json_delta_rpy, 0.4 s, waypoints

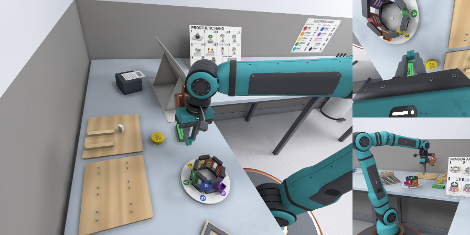R 369 -259 909, 1 0 -100, 99 -13 1, 19. Camera 639 74 1353, -40 -65 -65, -89 44 10

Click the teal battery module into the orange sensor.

{"arm": {"position": {"x": -69.0, "y": 56.0, "z": -10.5}, "rotation": {"roll": 0.2, "pitch": 0.2, "yaw": -32.8}, "grip": 0.00}}
